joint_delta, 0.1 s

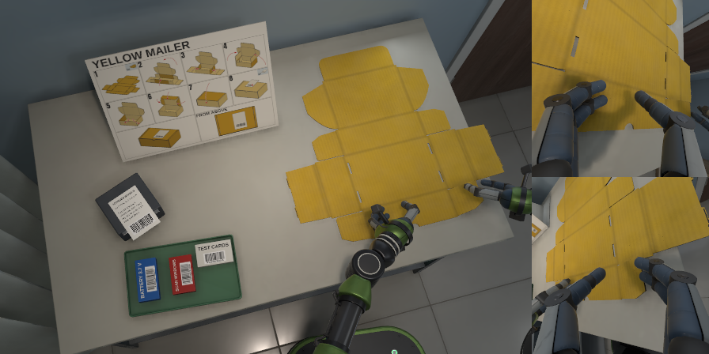R joints 35 -1 84 75 -99 49, 503 -277 869, 56 42 -71, 4 -87 -49, 43, tips 0 -29 146, 12 28 147, -12 34 148. L joints -33 -10 87 91 -20 54, 484 -68 835, 65 -30 -70, 15 -85 50, 38, tips 0 29 145, 12 -28 147, -12 -25 146. Torso joints 705. Base. Camera 158 316 2144, 33 -6 -94, -14 -99 1

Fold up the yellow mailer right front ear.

R537553393512452450491t500500500i500501500m500482496 L500501492529499475506t500500500i500500500m500488503 B500500500
